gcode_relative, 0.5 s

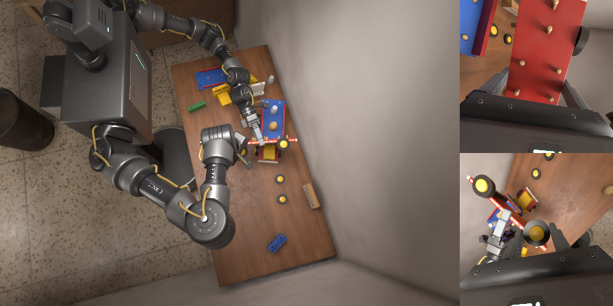R 465 -221 358, 31 10 -95, -57 -77 -27, 51. L 552 -159 262, 31 -89 -33, 0 -34 94, 100. Camera 402 -460 1310, 2 24 -97, 100 -7 0

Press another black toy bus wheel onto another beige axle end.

T1 G91 G1 X-1.2 Y11.7 Z-13.5 A0.4 B0.0 C-0.1 S41.0
T2 G91 G1 X0.0 Y0.0 Z0.0 A0.0 B0.0 C0.0 S89.6
